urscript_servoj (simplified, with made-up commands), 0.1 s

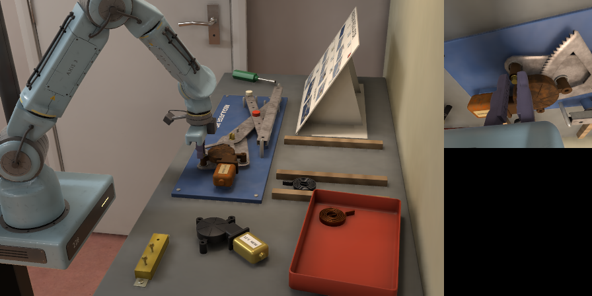R joints -20 31 19 116 -28 41 40, 429 255 54, 0 0 -100, -1 100 0, 12. Torso joints 572. Base. Camera 768 -1007 727, -19 87 -46, 98 20 -4
servoj([-0.3465, 0.5437, 0.3380, 2.0289, -0.4915, 0.7128, 0.6941])
rq_move(211)
set_torso([0.572])
set_base([0.000, 0.000, 0.0000])

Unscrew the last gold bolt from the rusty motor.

servoj([-0.4209, 0.5370, 0.2396, 2.0191, -0.4027, 0.7059, 1.0612])
